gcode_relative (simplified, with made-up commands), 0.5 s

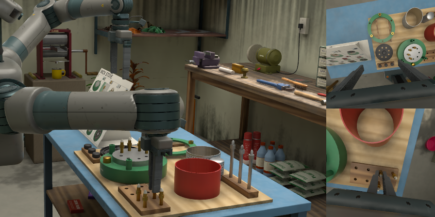R 483 -258 62, 0 0 -100, 1 -100 0, 15. L 546 260 325, 0 0 -100, 0 -100 0, 128. Base. Camera -115 -1632 646, 40 89 -22, 92 -40 4

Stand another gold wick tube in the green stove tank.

T1 G91 G1 X-0.6 Y20.4 Z61.2 A0.1 B0.0 C2.0 S7.6
